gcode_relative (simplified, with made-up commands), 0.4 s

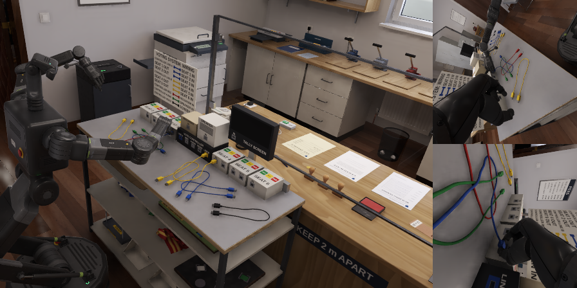R 715 -30 906, 72 4 -69, -1 100 5, 2, tips 16 35 124, 16 59 126, 7 45 62, -10 43 56, -22 42 51. L 501 399 1074, 35 0 -94, 0 100 0, 20, tips 15 -22 124, 15 -71 126, 6 -43 74, -10 -40 66, -21 -39 60. Base. Camera -458 -1571 1941, 62 61 -49, 73 -67 9

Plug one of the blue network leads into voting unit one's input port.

T1 G91 G1 X2.5 Y2.7 Z0.4 A0.0 B0.0 C0.0 S0.0
T2 G91 G1 X-0.1 Y-0.4 Z0.2 A0.0 B0.0 C0.0 S20.1
M100 (base) -0.2 0.0 0.0
